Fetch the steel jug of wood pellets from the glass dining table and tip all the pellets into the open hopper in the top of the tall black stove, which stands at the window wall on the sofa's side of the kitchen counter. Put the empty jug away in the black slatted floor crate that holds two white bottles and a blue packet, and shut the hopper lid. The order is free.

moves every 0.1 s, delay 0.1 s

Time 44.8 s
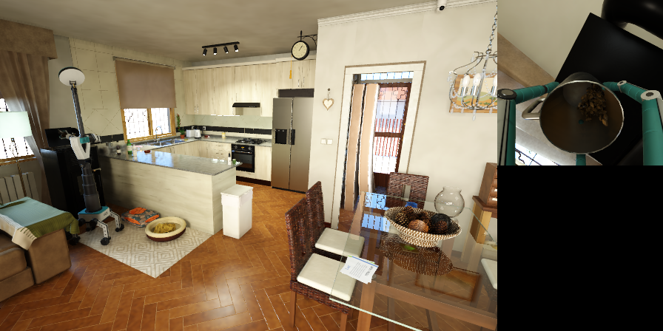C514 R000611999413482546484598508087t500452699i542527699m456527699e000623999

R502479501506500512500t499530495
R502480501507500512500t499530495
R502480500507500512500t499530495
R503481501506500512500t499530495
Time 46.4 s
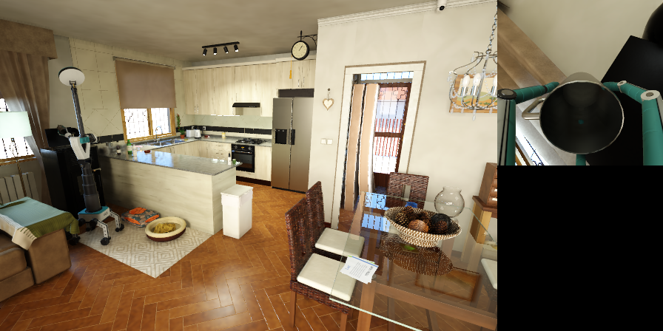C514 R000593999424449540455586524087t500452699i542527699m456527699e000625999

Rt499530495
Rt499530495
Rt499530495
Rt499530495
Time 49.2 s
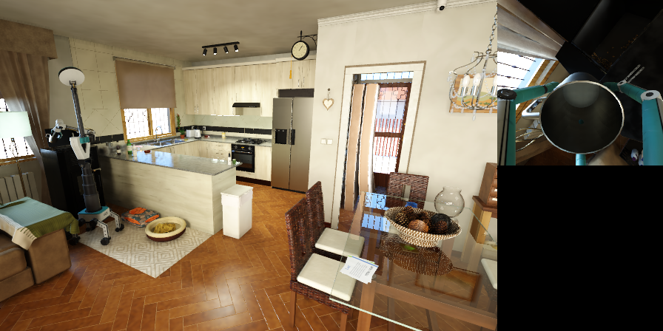C514 R000616999440576525573565478087t500452699i542527699m456527699e000602999

R520512413496491484500t498530495i461479490e451484460
R520512413496491484500t498530495e457471459
R520513413496491484500t498530495e462460457
R521513414496491484500t498530495i461480490e463461454
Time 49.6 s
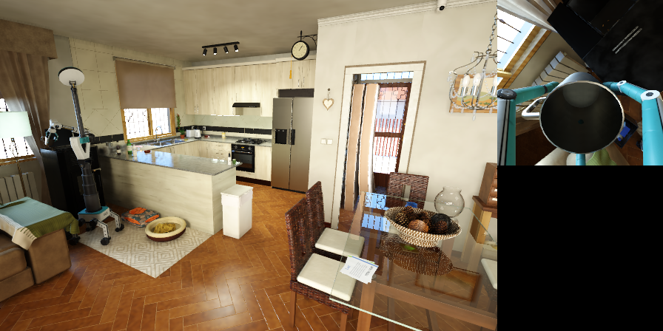C514 R000620999452586518585551484087t500452699i542527699m456527699e000597999

R521513414496491484500t498530495e462466449
R521513414496491484500t498530495e463468445
R520513414496492484500t498530495e462474440
R520514413496492484500t498531495e462481436
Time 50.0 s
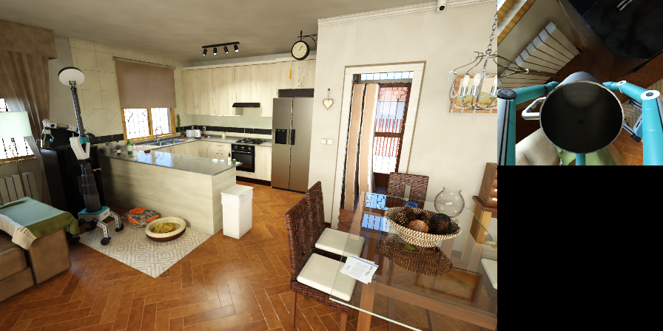C514 R000625999467594510594533492087t500452699i542527699m456527699e000584999

R520515413496491484500t498531495e461491432
R519521415496491484500t498530495e463499431
R519528417496491485500t498530495
R518541424496492486500t498530495
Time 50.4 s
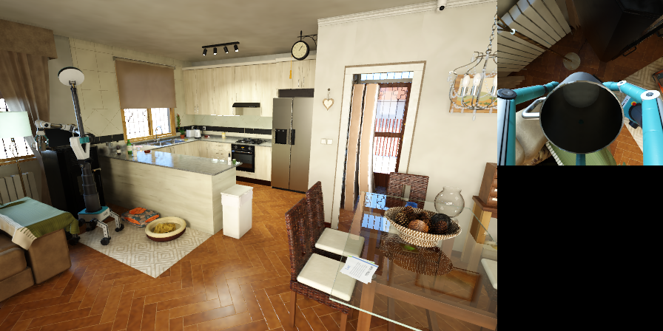C514 R000629999481598506598519499087t500452699i542527699m456527699e000581999

R516553432496493488500t498531495
R513566445497495490500t498531495
R511577458498496492500t498530495e481540462
R508584472498497495500t498530495e485543472
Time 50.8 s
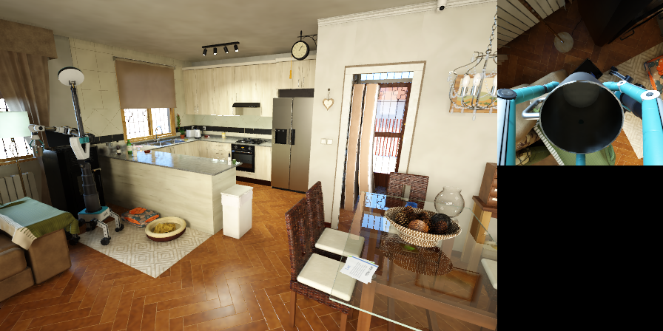C514 R000643986495600502600505506087t500452699i542527699m456527699e000588999

R506589484t498531495e489545482
R504591493499499499500t498531495e492551487
R503592498t498531495e495558491
R503593500t498530495e497559490
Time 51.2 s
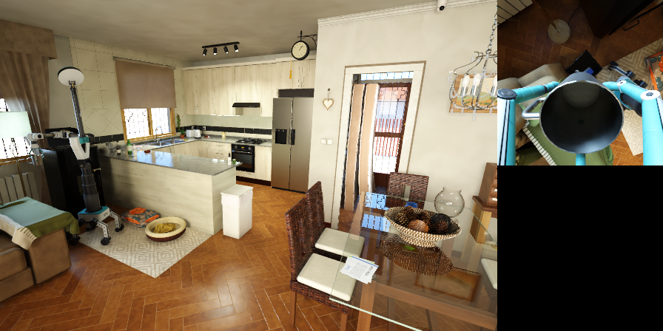C514 R000673978500600501600500508087t500452699i542527699m456527699e000605999

R503594501t498530495e499558488
R502593501t498531495e501553486
R502593501t498531495e503550485
R502593501t498531495
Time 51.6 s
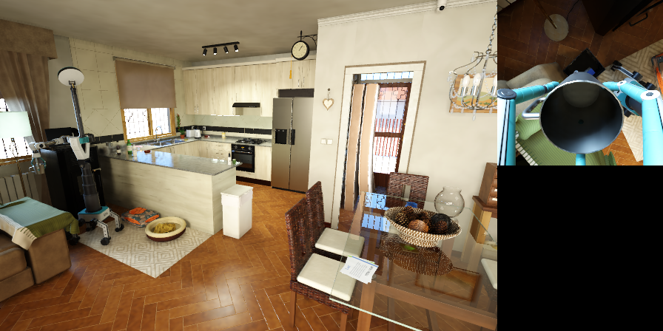C514 R000698978500600501600500508087t500452699i542527699m456527699e000618999

R502593501t498530495
R502593501t498530495
R502592502t498530495
R503580501t498531495
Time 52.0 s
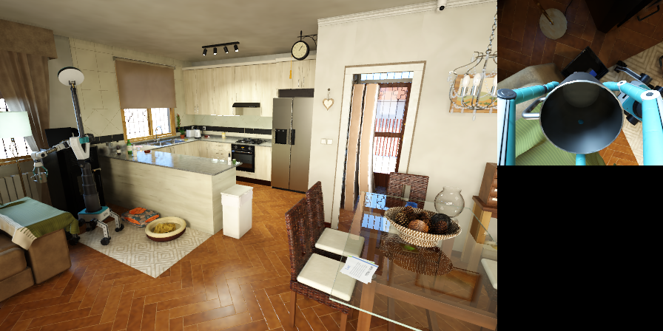C514 R000726978501600501600499508087t500452699i542527699m456527699e000633999

R502563502t498531495e507532476
R502540501t498530495
Rt498530495
Rt498531495
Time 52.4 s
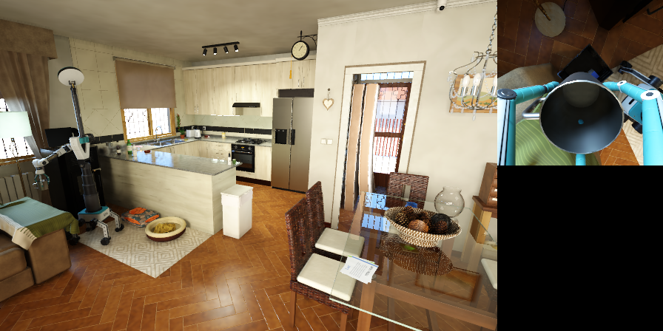C514 R000747978500600501600500508087t500452699i542527699m456527699e000644999

Rt498531495
Rt498530495
Rt498530495
Rt498530495
Rt498531495
Rt498531495
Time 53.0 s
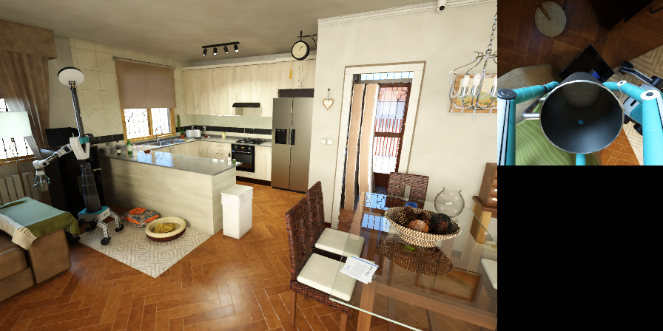C514 R000750978500600500600500508087t500452699i542527699m456527699e000645999

R501499502t498530495
Rt498530495
Rt498530495
Rt498531495
Rt498531495
R501500501t498530495
Rt498530495
Rt498530495 B499502497
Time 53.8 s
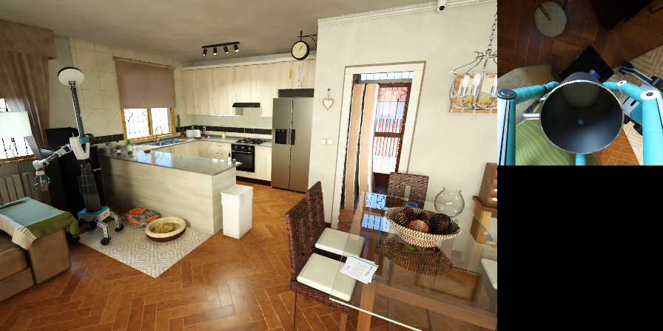C514 R000749978500600500600500508087t500452699i542527699m456527699e000645999

Rt498531495 B496510486
Rt498531495 B491523468
R502499499500500500500t498530495 B486536451
Rt498530495 B483544439
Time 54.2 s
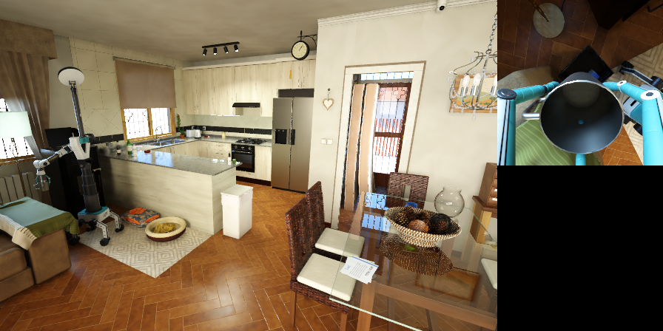C514 R000750981500600500600500504087t500452699i542527699m456527699e000645999

Rt498530495 B482547435
Rt498531495 B483544438
Rt498531495 B485536448
Rt498530495 B490524464
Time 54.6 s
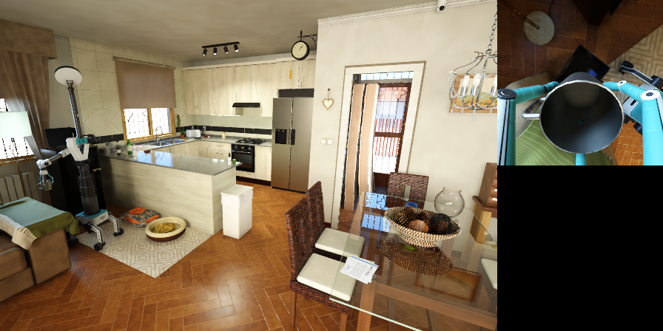C514 R000749984500600500599500487087t500452699i542527699m456527699e000645999

Rt498530495 B495511482
Rt498530495
Rt498530495
Rt498531495
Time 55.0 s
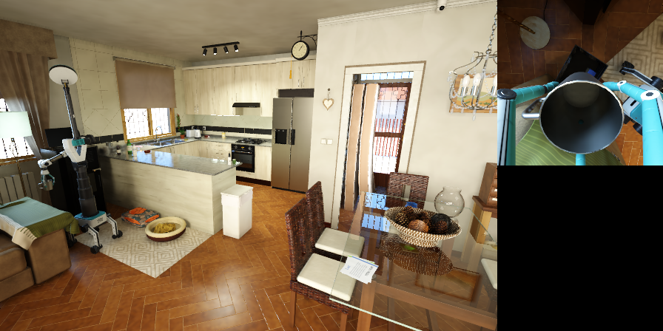C514 R000750986500600501598500480087t500452699i542527699m456527699e000645999

Rt498531495
Rt498530495
Rt498530495
Rt498530495
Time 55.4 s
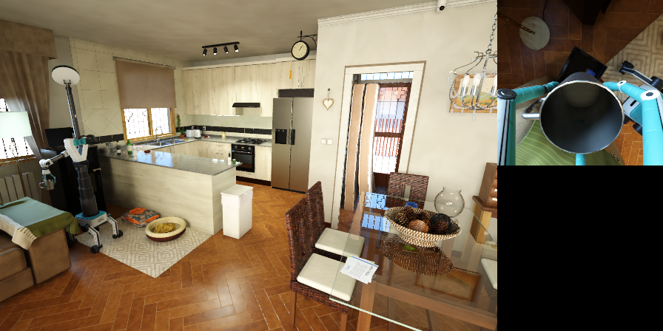C514 R000749988500600500598500480087t500452699i542527699m456527699e000645999

Rt498530495
Rt498530495
Rt498530495
Rt498530495
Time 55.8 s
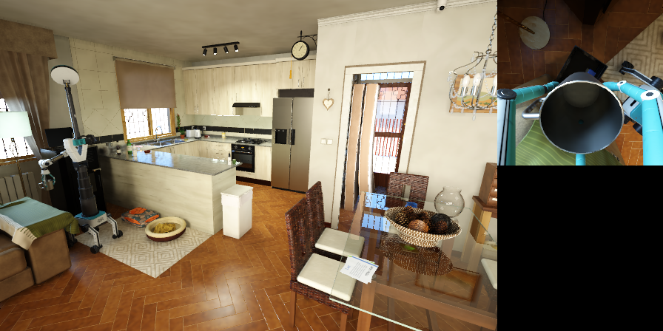C514 R000749987500600500598500480087t500452699i542527699m456527699e000645999

Rt498530495
Rt498530495
Rt498530495
R502501500t498530495
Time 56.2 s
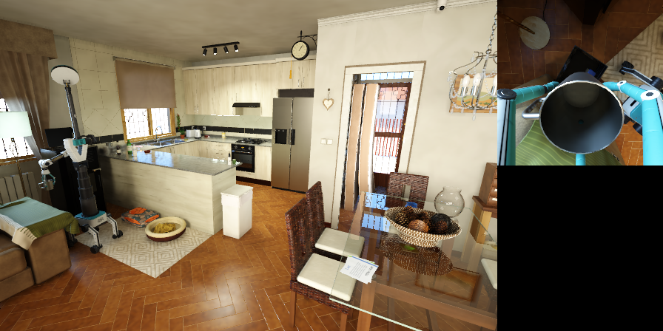C514 R000749987500600500598500480087t500452699i542527699m456527699e000645999

R502504500t498530495e496509488
R502509500t498530495e497516488
R502514501t498530495e498524489
R502519501t498530495e497528489
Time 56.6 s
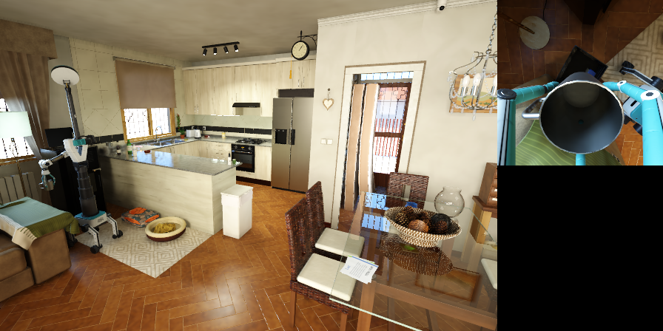C514 R000751987500600500598500480087t500452699i542527699m456527699e000648999

R502523501t498530495e497532490
R501528501t498530495i461481490e496535489
R501532501t498530495e496538489
R501536501t498530495e496540488
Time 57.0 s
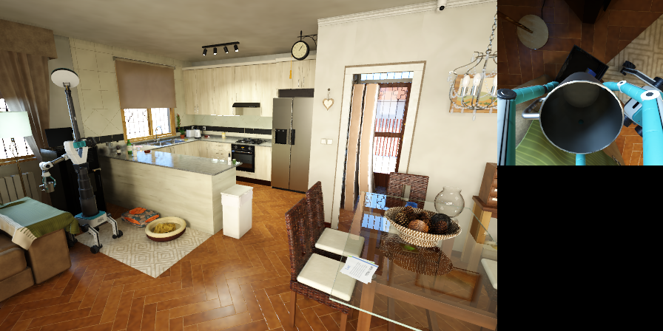C514 R000758987500600500598500480087t500452699i542527699m456527699e000656999

R501534500t498530495e495539489
R502533500t498530495e494538490
R502532500t498530495e494537491
R502530501t498530495e493535492
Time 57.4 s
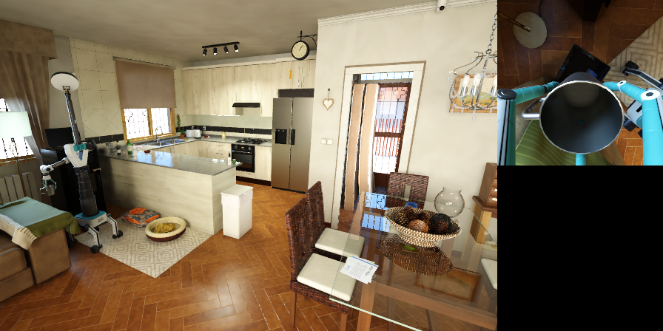C514 R000768987500600500598500480087t500452699i542527699m456527699e000667999

R502530501t498530495e493535492
R502528500t498530495e492534493
R502529500t498530495e492535493
R502529500500500499500t498530495e492535494
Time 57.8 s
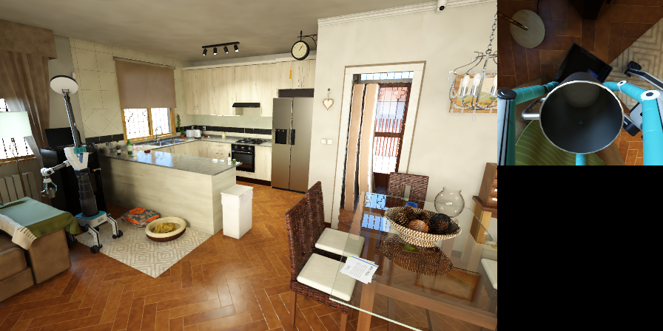C514 R000777987500600500598500480087t500452699i542527699m456527699e000678999

R501531501t498530495e491536494
R501532501t498530495e491538495
R501533501t498530495e491539496
R502534500t498530495e491540496
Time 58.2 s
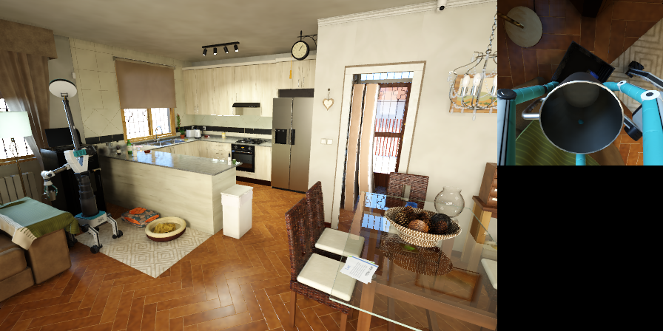C514 R000787987501600500598499480087t500452699i542527699m456527699e000689999

R502533501t498530495e491539497
R502531501t498530495e490538497
R501531500t498530495e490538497
R501531500499500500500t498530495e490538497
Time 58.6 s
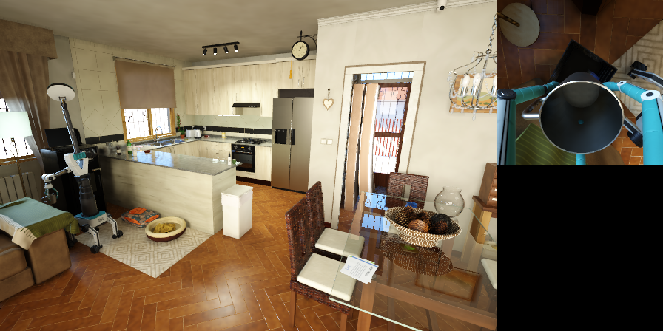C514 R000797987501600500598499480087t500452699i542527699m456527699e000701999

R501531500t498530495e490537497
R501530500t498530495e490536498
R502529501t498530495e489536498
R502529500t498530495e489537498
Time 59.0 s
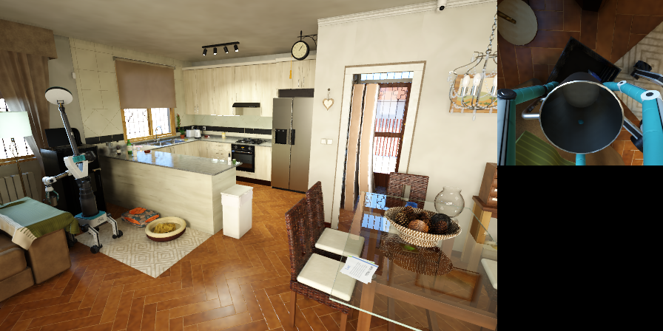C514 R000806987501600500598499480087t500452699i542527699m456527699e000712999

R502530500t498530495e489538498
R501530501t498530495e488538498
R501531500t498530495e488538498
R501529501t498530495e487538498
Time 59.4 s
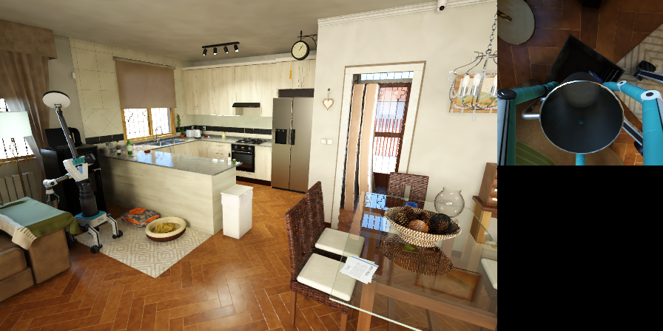C514 R000815987501600500598499480087t500452699i542527699m456527699e000723999

R501529500t498530495e487538498
R501529500500500500500t498530495e487538498
R501529500t498530495e488539498
R501529501t498530495e488539498
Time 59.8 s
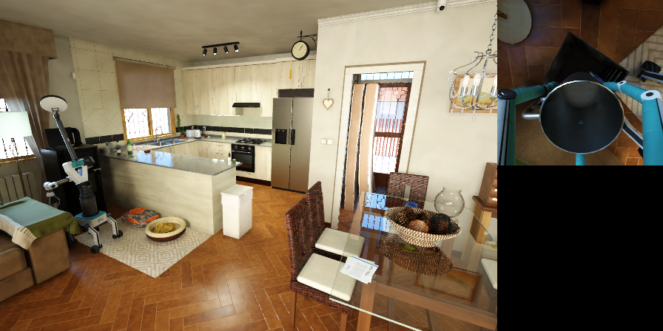C514 R000824986501600499598498480087t500452699i542527699m456527699e000735999

R501528501t498530495e488538499
R501528501t498530495e488538499
R501528501t498530495e487538499
R501528500t498530495e487539499
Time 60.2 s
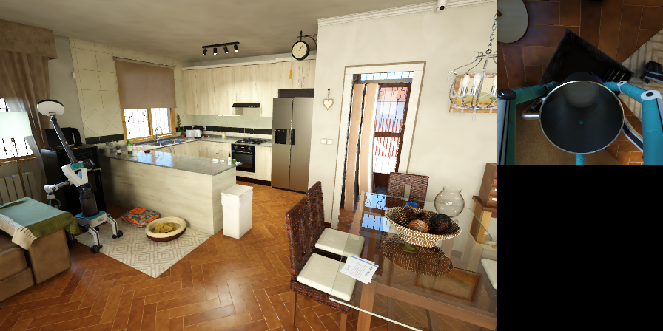C514 R000832987502600500598498480087t500452699i542527699m456527699e000746999

R500528500t498530495e487540499
R500528500t498530495e487541498
R500528501t498530495e488541498
R499525501500500501500t498530495e487539499
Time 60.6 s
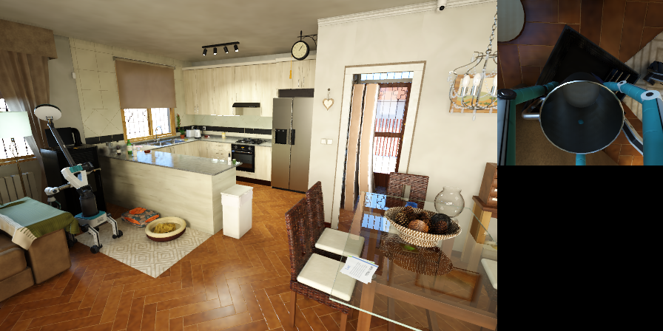C514 R000841986502600499598498480087t500452699i542527699m456527699e000758999

R499520501t498530495e487537499
R499516501t498531495e488530498
R499511501t498531495e490522496
R499506501501500501500t498530495
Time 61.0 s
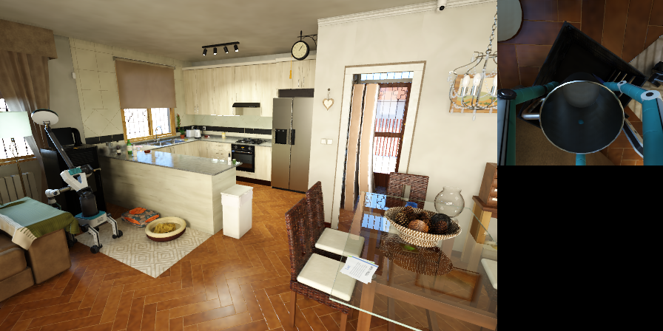C514 R000847987501600500598499480087t500452699i542527699m456527699e000770999

R500503500t498530495
Rt498530495
Rt498530495
Rt498530495
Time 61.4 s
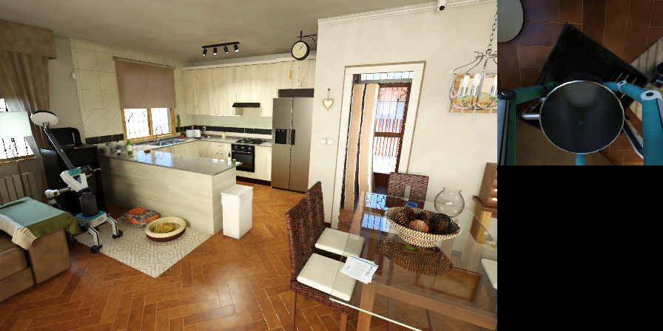C514 R000848987500600500598500480087t500452699i542527699m456527699e000772999

Rt498530495
Rt498531495
Rt498531495
R501506500t498530495
R500516499499500501500t498530495
R500531498t498530495
R499547498t498531495
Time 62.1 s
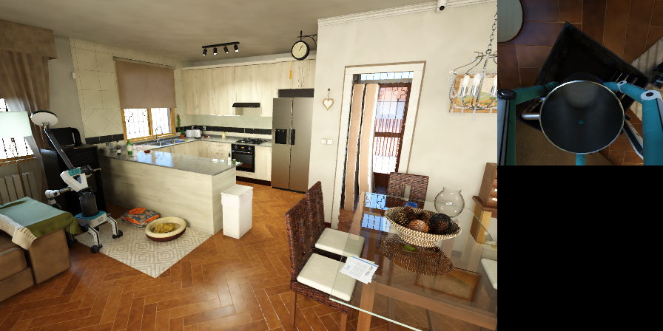C514 R000850987500600500598500480087t500452699i542527699m456527699e000773999

R499558499t498531495
R500564499t498530495
R501567500t498530495
R501567500t498530495i462480491
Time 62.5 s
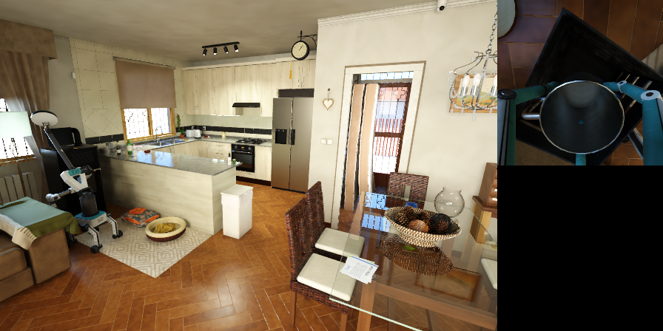C514 R000867986500600500598500480087t500452699i542527699m456527699e000779999

R501567500t498531495
R501567500t498531495
R501567500t498530495i461480490
R501567500t498530495
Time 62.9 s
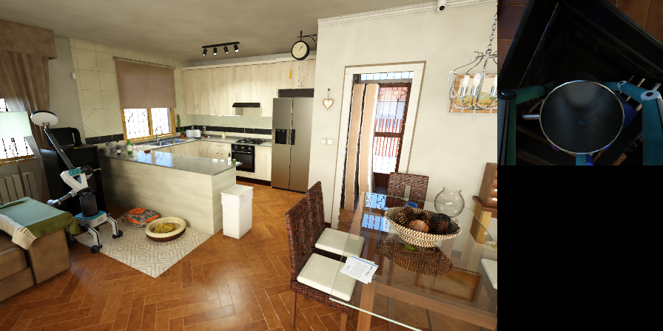C514 R000885986500600500598500480087t500452699i542527699m456527699e000783999

R501564500t498530495
R501559501t498531495
R501550501t498531495
R501540500t498531495
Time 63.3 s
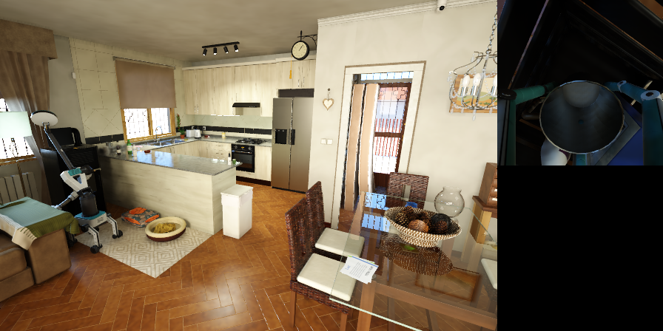C514 R000905986500600500598500480087t500452699i542527699m456527699e000788999

R501530500t498530495
R501521500t498530495
R500513501t498531495
R500507500t498531495
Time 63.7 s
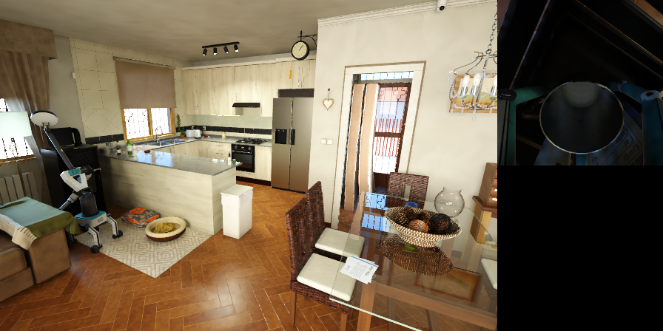C514 R000916986500600500598500480087t500452699i542527699m456527699e000791999

Rt498530495
Rt498530495
Rt498531495
Rt498531495
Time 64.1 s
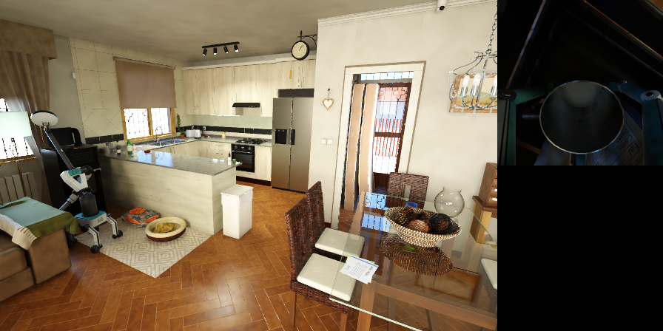C514 R000918986500600500598500480087t500452699i542527699m456527699e000791999

Rt498530495
Rt498530495
Rt498531495
R500500500t498531495
Rt498530495
Rt498530495
Rt498531495
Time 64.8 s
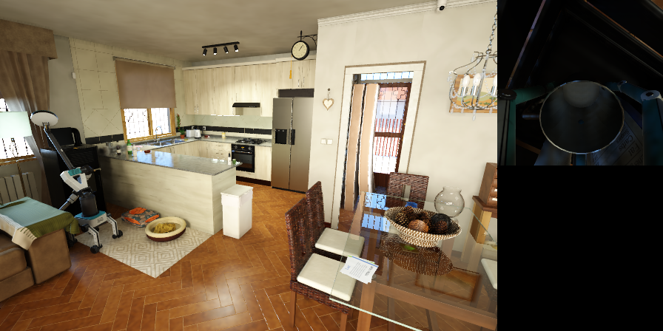C514 R000918986500600500598500480087t500452699i542527699m456527699e000791999

Rt498531495
Rt498530495
Rt498530495
Rt498530495
R501501500t498531495
R501503500500499499500t498531495
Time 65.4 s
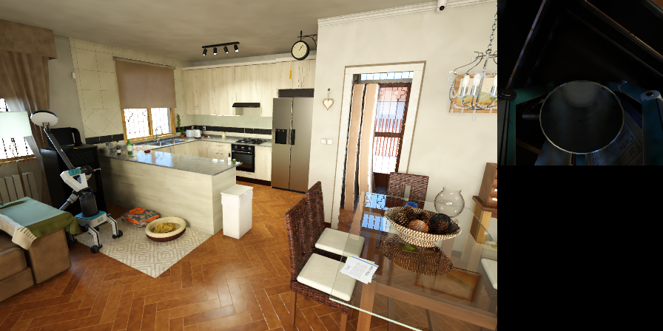C514 R000918986500600500598500480087t500452699i542527699m456527699e000791999

R501505500t498530495
R501506500t498530495
R501507501500500500500t498530495
R501508501t498531495
